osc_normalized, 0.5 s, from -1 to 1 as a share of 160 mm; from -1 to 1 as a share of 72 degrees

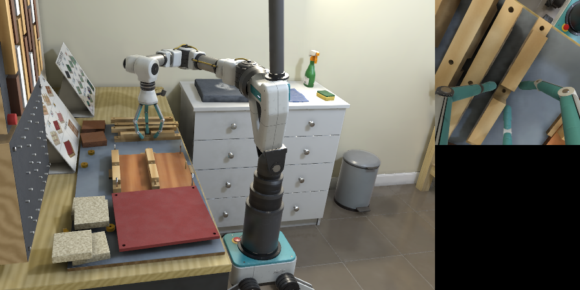R 473 -241 40, -1 0 -100, -2 100 0, 47, tips 0 -30 200, 26 15 199, -26 15 200. Base. Camera 632 1401 784, -25 -87 -43, -97 24 7

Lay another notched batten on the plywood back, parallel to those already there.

[0.004, 0.006, -0.038, 0.000, 0.000, 0.000, 0.51, 0.000, 0.020, 0.000, -0.010, -0.010, 0.000, 0.017, -0.012, 0.000, 0.000, 0.000, 0.000]
